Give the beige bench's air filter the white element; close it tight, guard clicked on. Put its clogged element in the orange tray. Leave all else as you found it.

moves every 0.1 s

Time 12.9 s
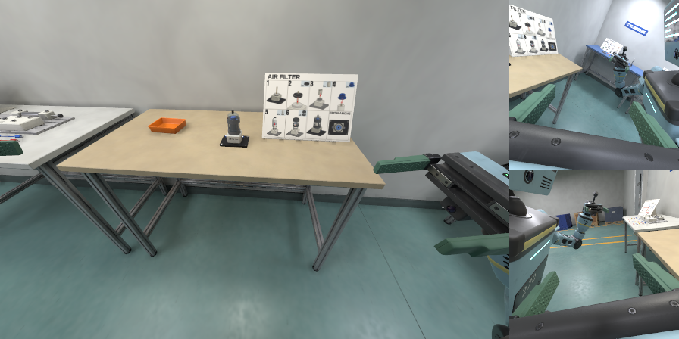C538 R548545286400507496495492600110e615606250 L419531288595515526529481406110e370588232 E493539

hold
R500498500 L500497500
R500492499e505490497 L500492499e495488493
R500484499e507480495 L500484499501500500500e493478489
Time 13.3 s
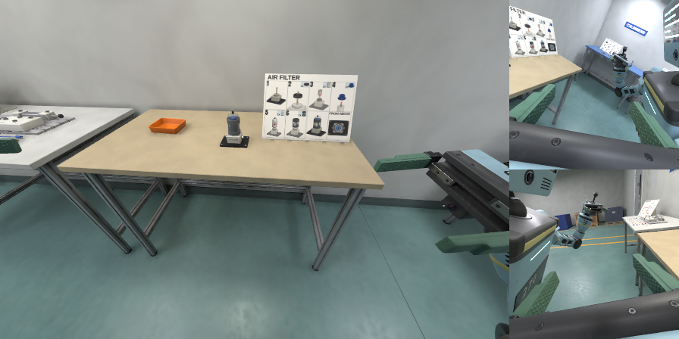C538 R548544286400507496495491600110e616606250 L419530288595514526529481406110e369588232 E493539

R500478499501500500500e506475496 L500478499e494472490
R500474500e507472498 L500473499e494469493
R500474500e506472499 L500474499e495470494
R500477500e503476497 L500478500e498474494
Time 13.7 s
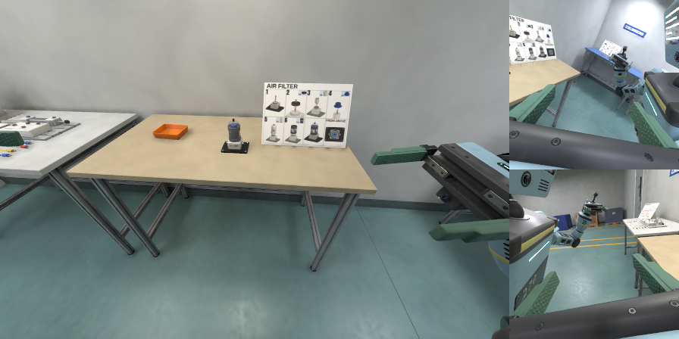C538 R547543289400507496495491599110e618604253 L419529291595514526529482406110e366585232 E493539

R500478499e502476496 L500478500501500500500e499475495
R500478499501500500500e501476496 L500477499e499475495
R500480500e500477495 L500480499e500476494
R500480500e500477494 L500480500e500475493
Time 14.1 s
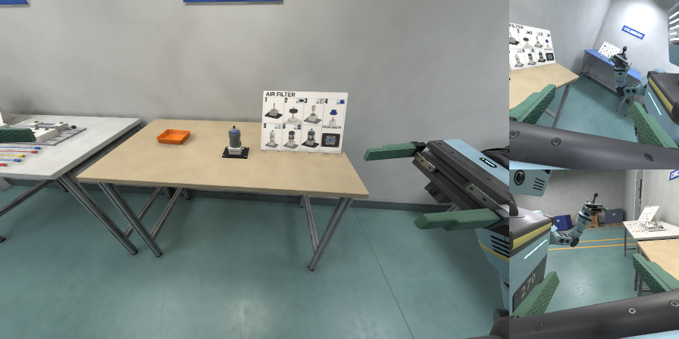C538 R547544294400507496495490599110e618604256 L418530296595514526529483406110e365585234 E493539

R500479500e501475494 L500479500e500474493
R500480500e501475493 L500481500e500474493
R500483501e501476491 L500484501e501476491
R500490502499500500500e499480487 L500490502499500500500e502479489
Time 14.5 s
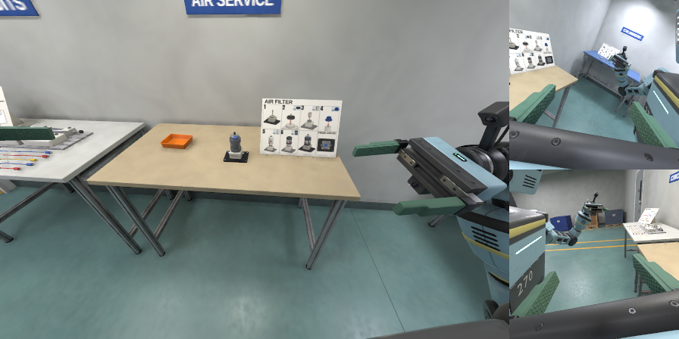C538 R546547301400507496495490599110e618604260 L418533303595514526529483406110e365585238 E493539

R500497502498500500500e500488489 L499498503498500500500e501487491
R500502502 L499503503
L500503502
hold
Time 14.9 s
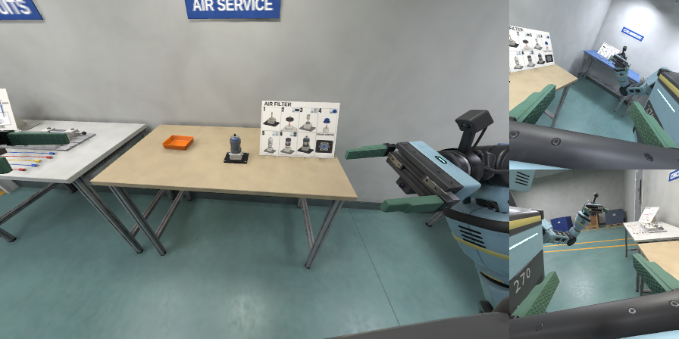C538 R546550304400507495495492600110e617604259 L417537306596514526528481406110e365585238 E493539

R500498499
hold
B503501499
B510502498
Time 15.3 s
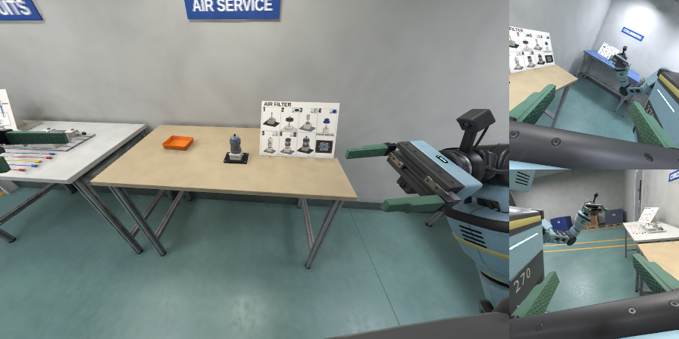C538 R546550304400507495495491599110e617604260 L417537306595514526529481406110e365584239 E493539

B519503496
B527505494
B536506492
B543508490
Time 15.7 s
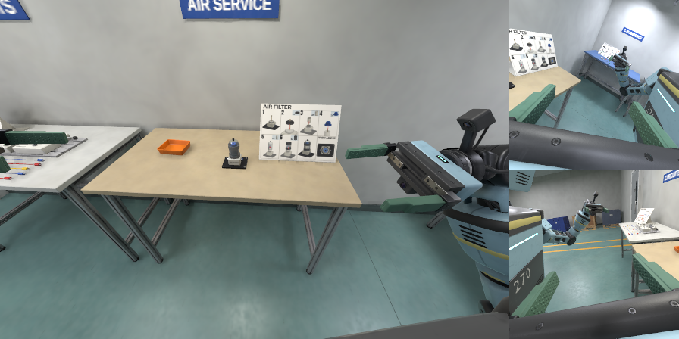C538 R546550304400507496495491599110e618604258 L417537306595514526529481406110e365584236 E493539

B550509488
B555510487
B560510486
B564511486
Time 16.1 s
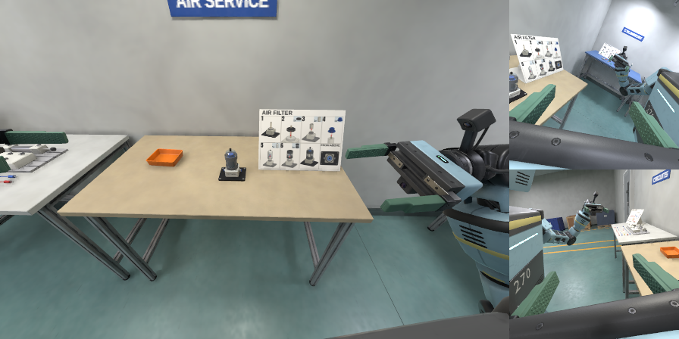C538 R546550304400507496495491599110e618604257 L417537306595514526529481406110e366584234 E493539

B567511485
B568512484
B568512484
B567511485
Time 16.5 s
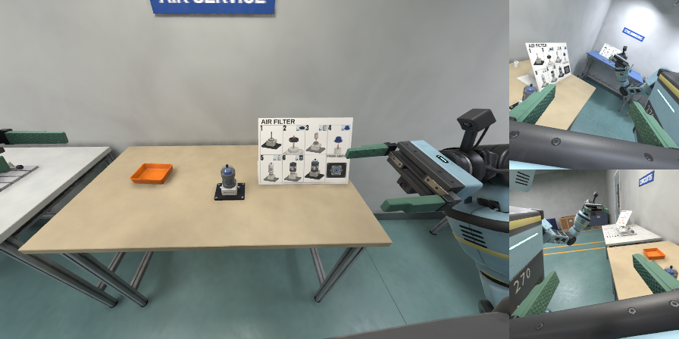C538 R546550304400507496495491600110e618604256 L417537306595514526529481406110e366584234 E493539

B565511485
B561511486
B557510487
B552509488
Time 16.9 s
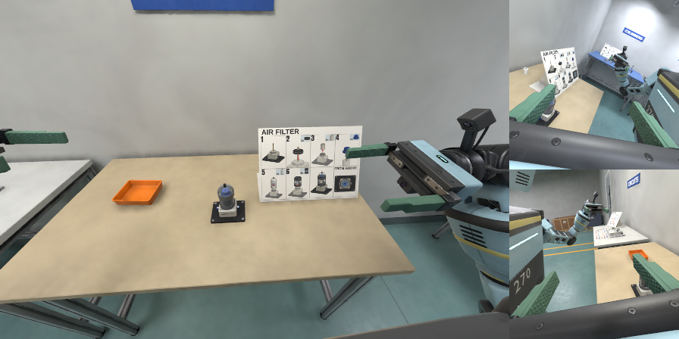C538 R546550304400507496495492600110e618604257 L417537306595514526528481406110e366584235 E493539

B545508489
B538507491
B530505493
B522504495
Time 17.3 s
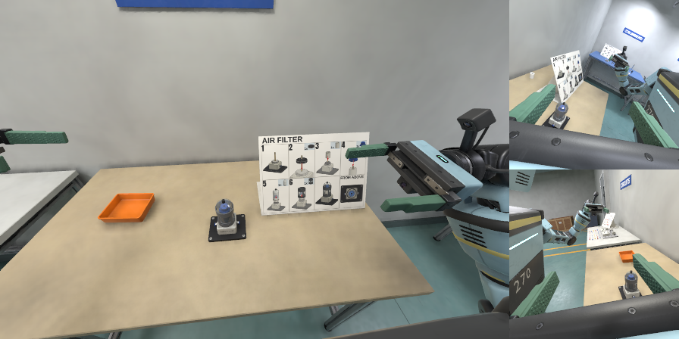C539 R546550303400507495495492600110e618604258 L417537306595514526528481406110e365584236 E493539

B513502497
hold
hold
hold
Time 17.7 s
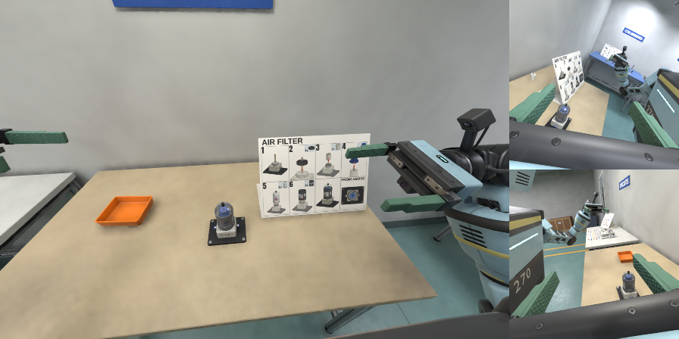C538 R546550304400507495495491599110e617604260 L417536306595514526528481406110e365584239 E493539

hold
hold
hold
hold
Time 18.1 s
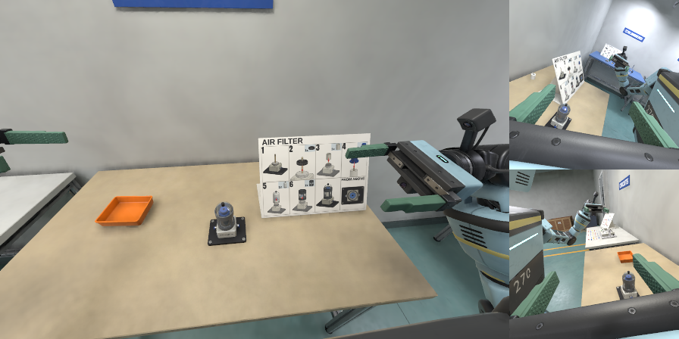C538 R546550304400507495495491600110e617604259 L417537306595514526529481406110e365584238 E493539

hold
E510502
E535506
E563510
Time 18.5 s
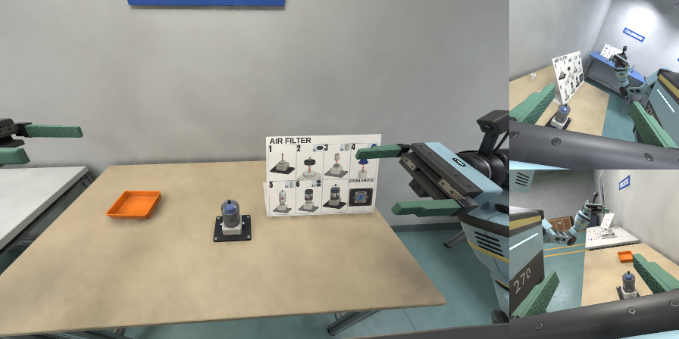C539 R552550300400507503503491600110e620604250 L424536312597514519521481404110e366584249 E498539

E580513
E574512
E549508
hold
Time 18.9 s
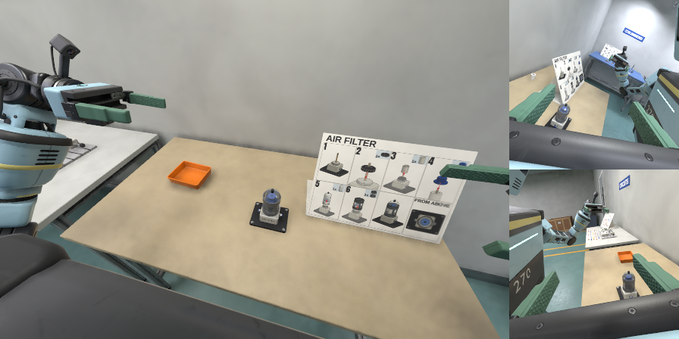C542 R570549282405507531531491595110e621603215 L451535330598514490493481402110e378583286 E514542

hold
hold
hold
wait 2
L507506501501497503474
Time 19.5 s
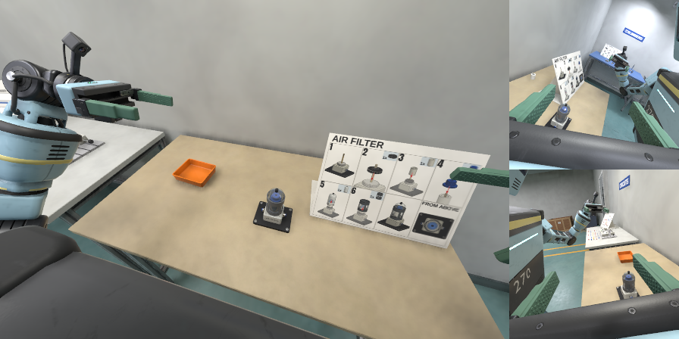C542 R571549281406507533532491594110e621603213 L452535331598514489491481402110e379583288 E515542

L516514502502493507500
L525522503502490510500
L530527504502487513500
L533530505502486515500
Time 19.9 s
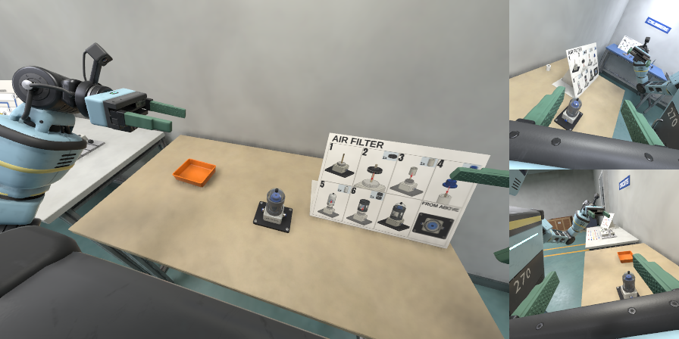C542 R571549281406507533532491594110e621603213 L462544333596529503508484402084e376581286 E515542

L535532505501485516500
L536532504500485516500e504487513
L536532504499485517500e514492522
L536533504498485517500e526497530
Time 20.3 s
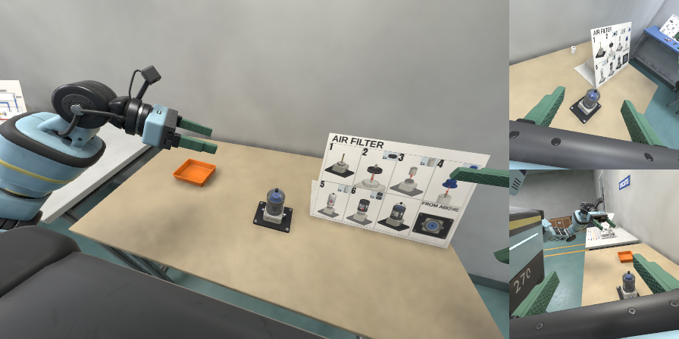C542 R571549281406507533532491594110e621603214 L478558334583551523532489406084e378576292 E515542

L536533503497484516500
L537534503495484516500
L537533502494484517500
L537534501493485517500
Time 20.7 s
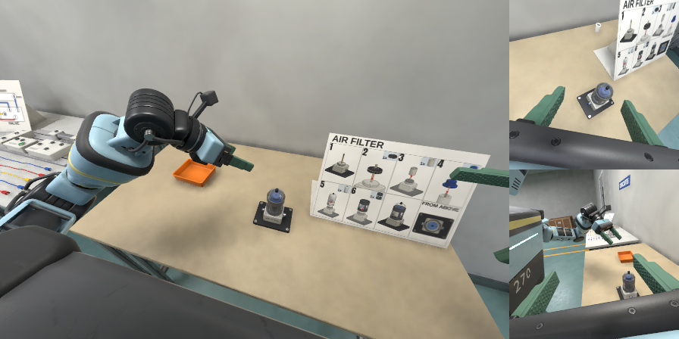C542 R571549281406507533532491594110e621603213 L494573335561571536555495417084e397577307 E515542

L537534501492485516500
L537534500491485515500
L534532499490486513500
L527525499492489510500e541495510
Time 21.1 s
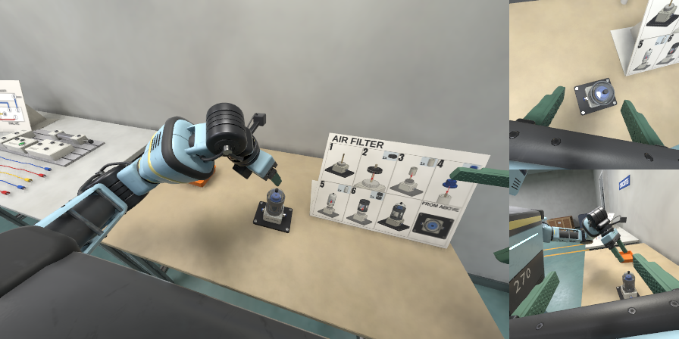C542 R571549281406507533532491594110e621603213 L509588336535587536573499432084e423577316 E515542

L519517499494492507500e525490507
L509508500e511492504
hold
hold
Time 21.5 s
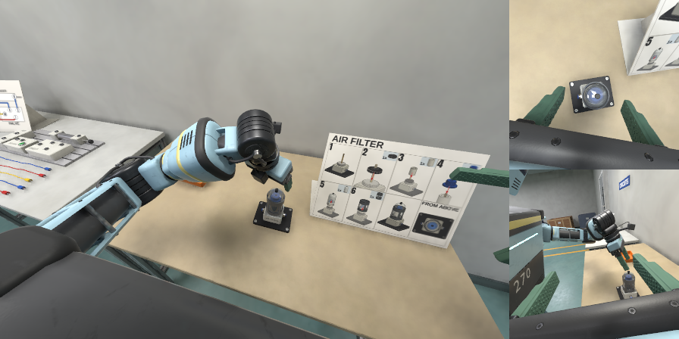C542 R571549281406507533532491594110e621603213 L514593335526591533578500437084e430575318 E515542

hold
L505511502500501500492
L510525504
L511534505499501500500
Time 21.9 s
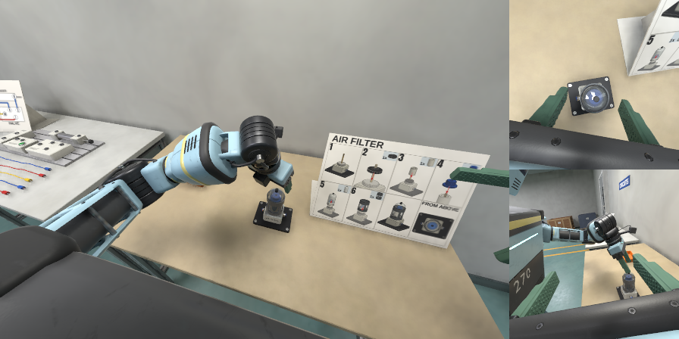C542 R571549281406507533532491594110e621603213 L517598336527591533577500437076e431577317 E515542

L508537504
L504538502500501500500
L501536500
L500528500
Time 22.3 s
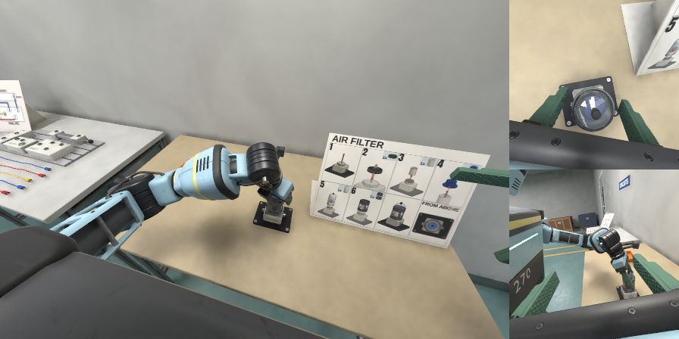C542 R571549281406507533532491594110e621603213 L519614337527591532577500436076e430584314 E515542

L500518500
L500509500
hold
hold
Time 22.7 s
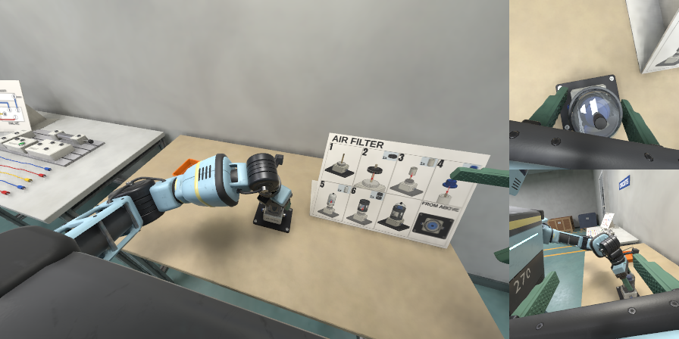C542 R571549281406507533532491594110e621603213 L519619337527591532577500436076e429586313 E515542

hold
L500500500500500500460
L500500500500500500460
L500500500500500500460
L500500500500500500460
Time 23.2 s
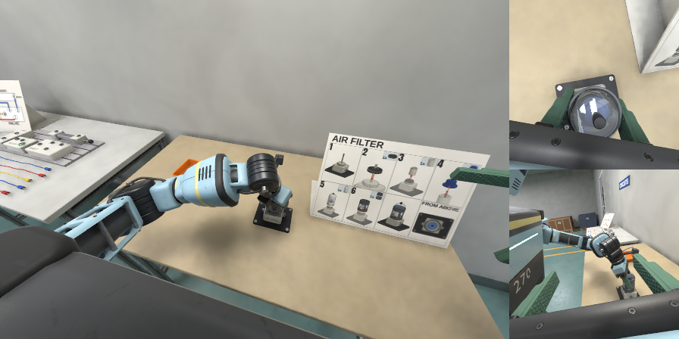C542 R571549281406507533532491594110e621603213 L519619337527591532577500436059e429586313 E515542

L499500500501500500490
L499500500501500500490
L499495500500500501490
L499487500
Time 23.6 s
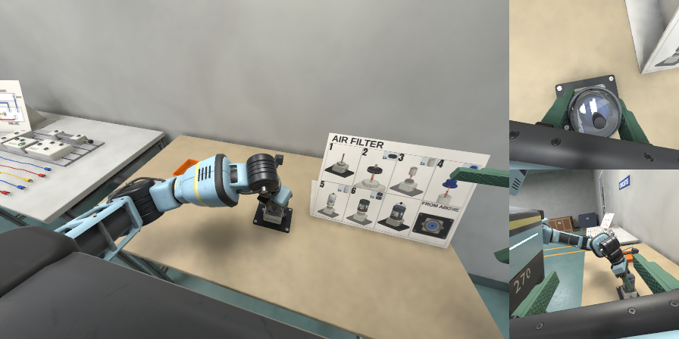C542 R571549281406507533532492594110e621603213 L519619337527591532577500436059e429586313 E515542

L500475500
L500470499500500500500
L500465499
L500463500
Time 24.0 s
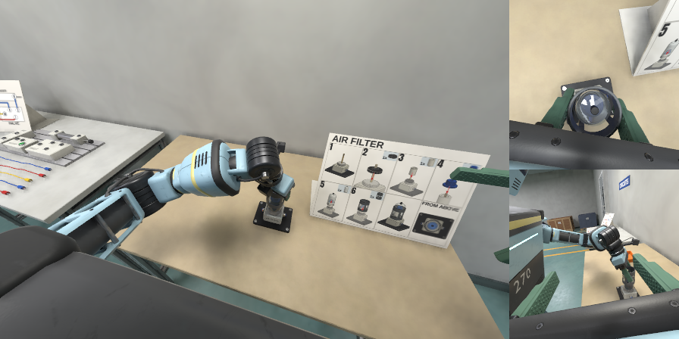C542 R571549281406507533532491594110e621603213 L519608337527591532577500436059e431581316 E515542

L501463500
L500464500500499500500
L495469505500498500500
L486478514500497500500
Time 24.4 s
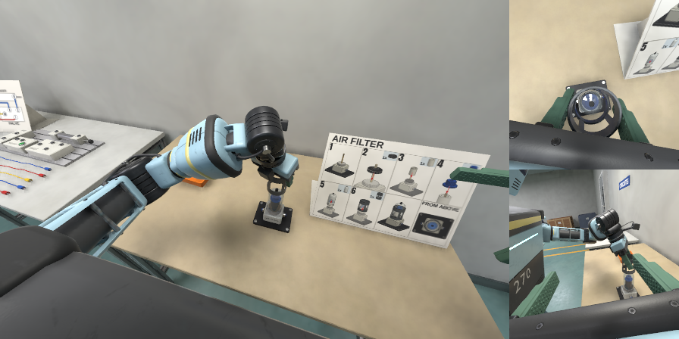C542 R571549281406507533532491594110e621603213 L518591338526591533577500437059e434573319 E515542

L476491524500495500500
L467505533500493500500
L464518537500493500500
L465526535500493500500
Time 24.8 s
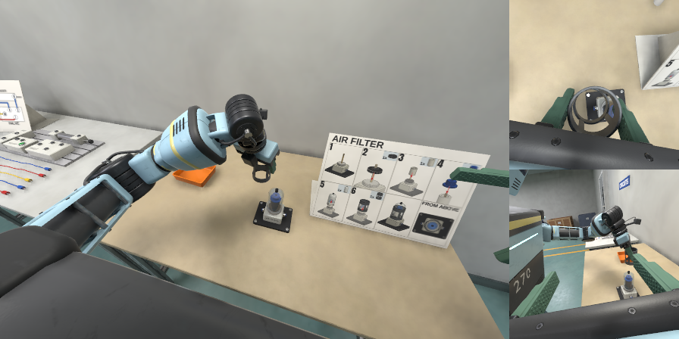C542 R571549281406507533532491594110e621603213 L507591349524591534582500443059e424572318 E515542

L470529529500493500500
L477529523501494500500
L483529517501495500500
L486528513500496500500
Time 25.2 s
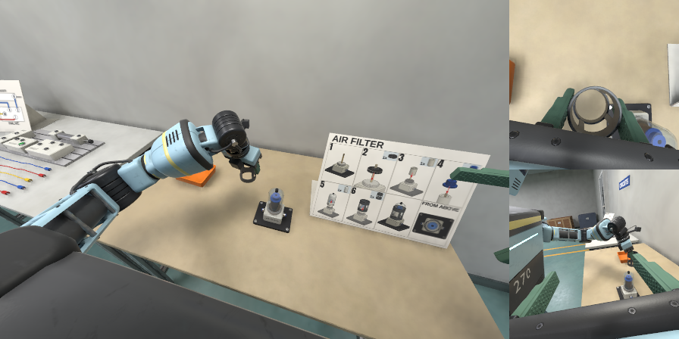C542 R571549281406507533532491594110e621603213 L495605362520591537588500452059e416577314 E515542

L489525510500496500500
L492524508500496500500
L494523506500497500500
L495522505500497500500
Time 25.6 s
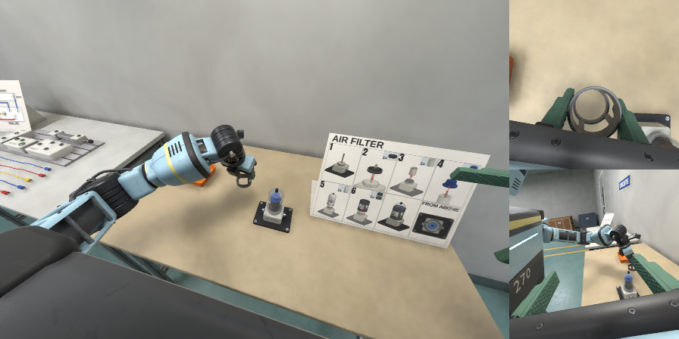C542 R571549281406507533532491594110e621603213 L491616366518591538590500457059e413581312 E515542

L496521503501497500500
L497520502501497500500
L498520502500498500500
L499520501500498500500
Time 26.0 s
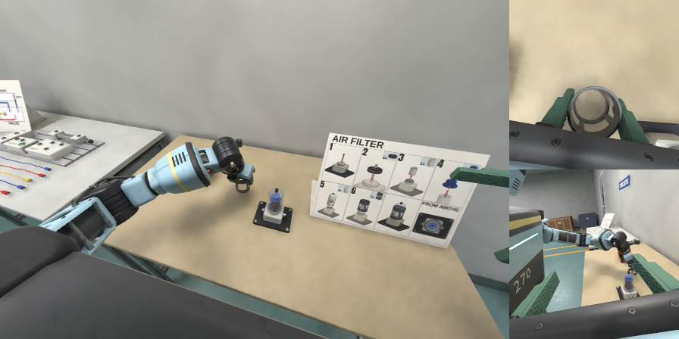C542 R571549281406507533532491594110e621603213 L490625367516591539592500460059e413585310 E515542

L499518500
L500515500
L500509500
hold
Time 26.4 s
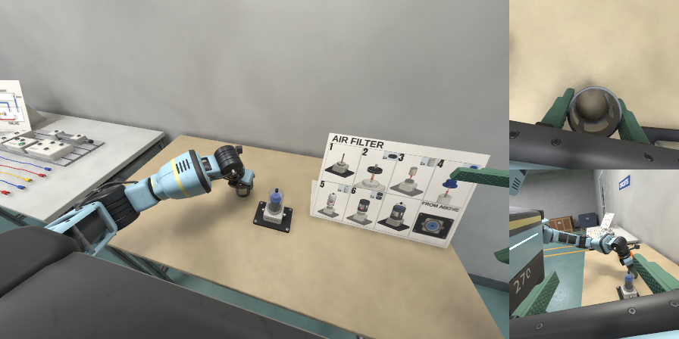C542 R571549281406507533532491594110e621603213 L490631367516591539592500461059e413588309 E515542

hold
L500502499499500500518
hold
hold
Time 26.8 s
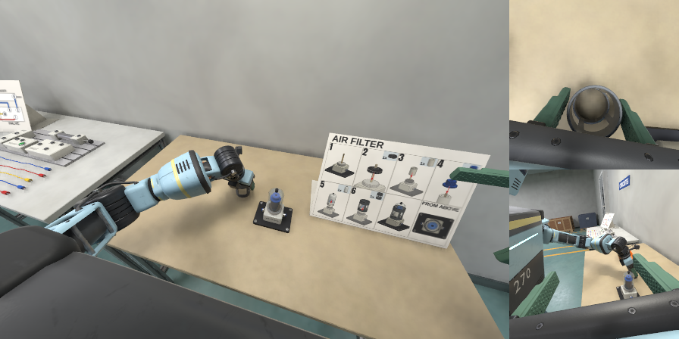C542 R571549281406507533532491594110e621603213 L490632367516591538592500462076e413588309 E515542

hold
L500493500
L500481500
L500472501501503502500
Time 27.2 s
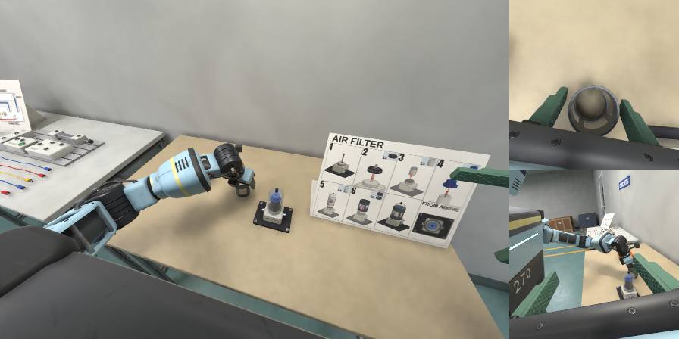C542 R571549281406507533532491594110e621603213 L490628367516591539592500461077e413586310 E515542

L500469500501510505503
L501471498500522510500
L503474496501535516497
L504478494501543518500
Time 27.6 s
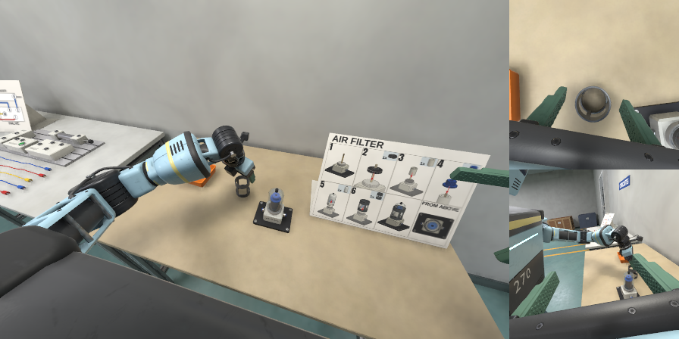C542 R571549281406507533532491594110e621603213 L490615366515592535574514434076e414578314 E515542

L506479492501545518500
L509481490501546518500
L511483488500546517500
L513485486500546516500
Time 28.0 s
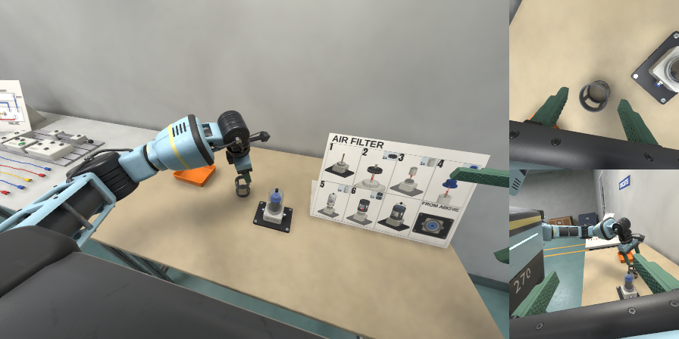C542 R571549281406507533532491594110e621603213 L494607362511595528509527404074e417568318 E515542

L513486485500547515500
L514488484499548514500
L515490484499547513500
L515492483498548512500
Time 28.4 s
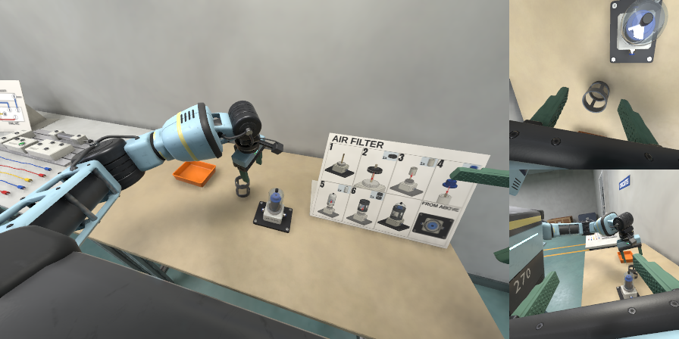C542 R571549281406507533532491594110e621603213 L500602355508598520439521423074e423562320 E515542

L515492483498548511500
L516493483498548510500
L516495482497548509500
L516496482497548508500
